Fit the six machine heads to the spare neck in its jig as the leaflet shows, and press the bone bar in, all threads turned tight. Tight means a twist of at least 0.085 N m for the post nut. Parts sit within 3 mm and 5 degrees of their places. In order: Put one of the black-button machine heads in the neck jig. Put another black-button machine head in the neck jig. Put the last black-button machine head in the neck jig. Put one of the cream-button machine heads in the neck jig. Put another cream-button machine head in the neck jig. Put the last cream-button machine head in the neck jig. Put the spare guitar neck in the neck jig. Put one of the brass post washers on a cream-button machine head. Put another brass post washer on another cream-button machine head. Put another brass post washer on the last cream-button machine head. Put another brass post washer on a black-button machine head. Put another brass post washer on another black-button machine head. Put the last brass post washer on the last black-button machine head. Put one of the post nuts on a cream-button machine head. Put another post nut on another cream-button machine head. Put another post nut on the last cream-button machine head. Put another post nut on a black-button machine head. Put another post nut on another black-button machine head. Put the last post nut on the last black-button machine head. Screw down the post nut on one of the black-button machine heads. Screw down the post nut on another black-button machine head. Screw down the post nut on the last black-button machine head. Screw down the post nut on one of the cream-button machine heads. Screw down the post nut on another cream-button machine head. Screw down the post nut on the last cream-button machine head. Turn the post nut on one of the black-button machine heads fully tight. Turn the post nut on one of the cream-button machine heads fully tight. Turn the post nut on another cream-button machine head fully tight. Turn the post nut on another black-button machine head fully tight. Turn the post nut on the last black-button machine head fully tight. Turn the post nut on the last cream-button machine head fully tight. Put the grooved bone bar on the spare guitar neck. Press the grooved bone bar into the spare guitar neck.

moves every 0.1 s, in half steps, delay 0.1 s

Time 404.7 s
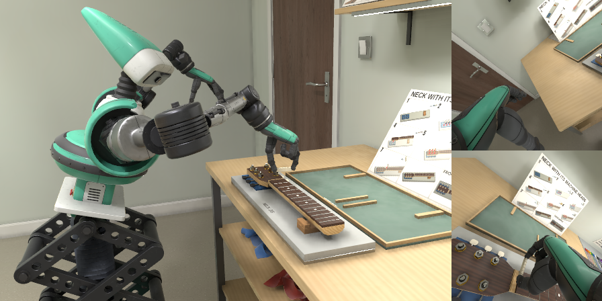C514 R541583526501600501599499513023t515521624i515573626m506545563r490542556l478541551e482540444 L484551632500600501404500473096t515512623i521394624m504394625r487393622l472396602e415547682

R489516493
R498514498
hold
hold
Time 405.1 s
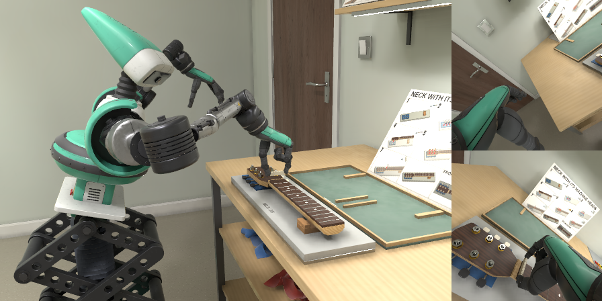C514 R538585525500600501597500526023t515521624i515573626m506545563r490542556l478541551e477544440 L484551633500600501404500473096t515512623i521394624m504394625r487393622l472396602e415547682

hold
R500502502
R498506502500502500500
R498510502
R498510500
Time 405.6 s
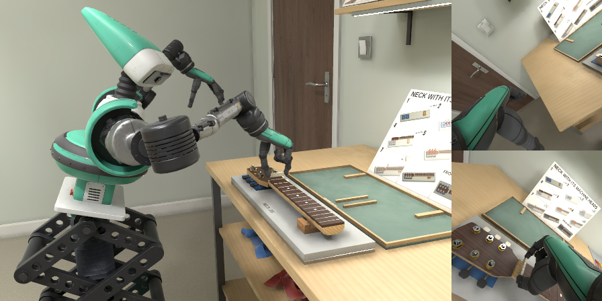C514 R537586525500600501597500525023t515521624i515573626m506545563r490542556l478541551e478544441 L484551632500600501404500473096t515512623i521394624m504394625r487393622l472396602e415547682

R500508500
R500506500
R500506500
R498506500
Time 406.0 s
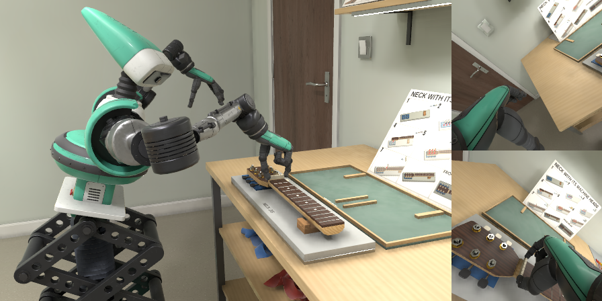C514 R537588525500600501597500525023t515521624i515573626m506545563r490542556l478541551e478544441 L484551632500600501404500473096t515512623i521394624m504394625r487393622l472396602e415547682

R498506500
hold
hold
hold
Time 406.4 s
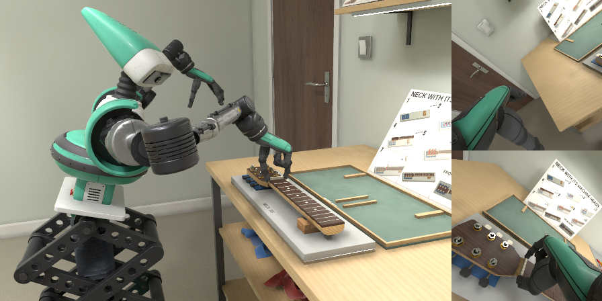C514 R537589525500600501597500525024t515520624i515573626m506545563r490542556l478541551e478545441 L484551632500600501404500473096t515512623i521394624m504394625r487393622l472396602e415547682

Rt501508499i501492499
Rt500501500i500500501
Rt500499500i500501500
Rt500498500i500501500
Rt500498500i500502499
Rt500498500i500503500
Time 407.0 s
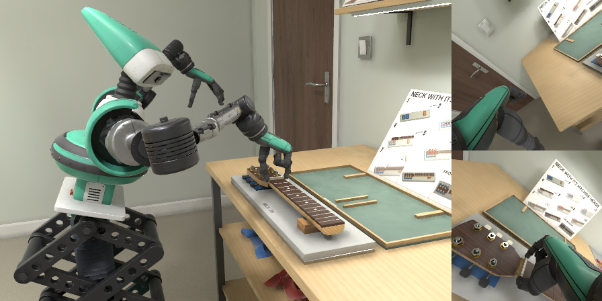C514 R537589525500600501597500525027t515518625i515575626m506545563r490542556l478541551e478545441 L484551633500600501404500473096t515512623i521394624m504394625r487393622l472396602e415547682

R500500500t500496500i500505500m500499504r500500503l500500502
Ri500503500m500498507r500499503l500499503
Rm500499509r500498507l501498506
Rl500499504
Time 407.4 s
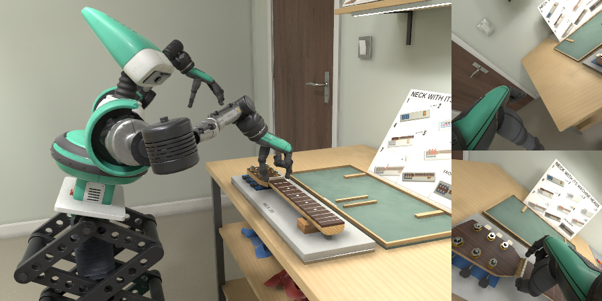C514 R537589525500600501597500525032t514515625i515579626m506543566r490542558l478541553e478545441 L484551633500600501404500473096t515512623i521394624m504394625r487393622l472396602e415547682

Rm500501504r500500504l500500503
Rm500500503r500500502l500500502
Rt501500500m500500502r500500502
Rr500500502l501500502
hold
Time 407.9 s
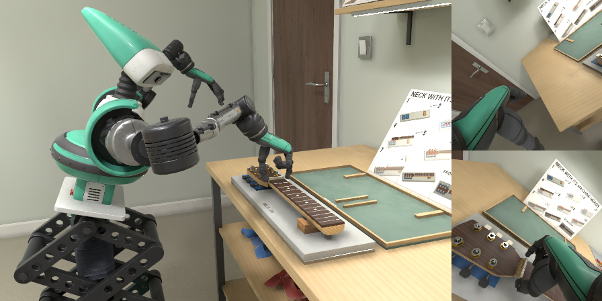C514 R537589525500600501597500525033t515514625i515579626m506543574r490540565l479540559e478545441 L484551632500600501404500473096t515512623i521394624m504394625r487393622l472396602e415547682

Rl500500501
R500494498
R500488498t500503500i500497500
R500484498t500509500i500491500
R500484500t500512500i500488500
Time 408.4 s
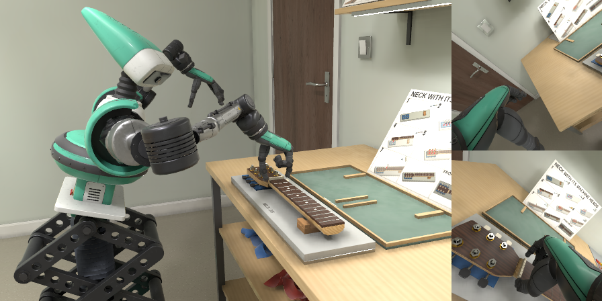C514 R537587525500600501597500525030t515515625i515578626m506543574r490540566l478539559e478545441 L484551632500600501404500473096t515512623i521394624m504394625r487393622l472396602e415547682

R500488500t500505500i500498500
R500492500t500505499i500494499m500500499l501500500
Rt500501500i500496500m499500500
Rt500501500i500497500
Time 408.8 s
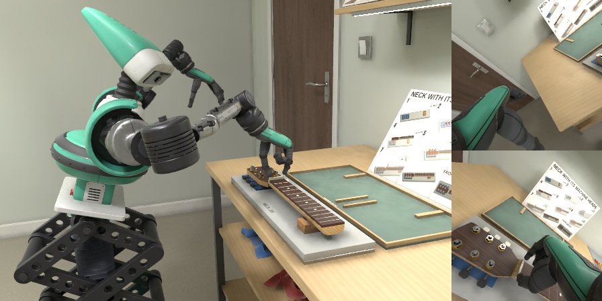C514 R537585525500600501597500525017t515524624i515569625m506543574r490540566l479539559e478544441 L484551633500600501404500473096t515512623i521394624m504394625r487393622l472396602e415547682

Rt500507499i500494499m500500499r500500499l500500499
Rt500501500i500499500m500500501r500500501l500499500
Rt500505499i500494499m501500500r499500500
Rt500499500i500502500m500500501r500500501l500500501
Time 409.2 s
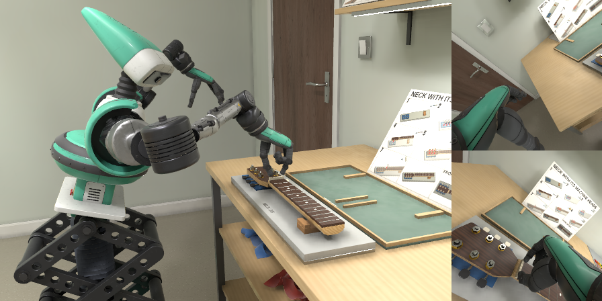C514 R537585525500600501597500525011t515528624i516564625m506543574r490540566l479539559e478544441 L484551633500600501404500473096t515512623i521394624m504394625r487393622l472396602e415547682

hold
hold
R498502500
R498506500
R500510500
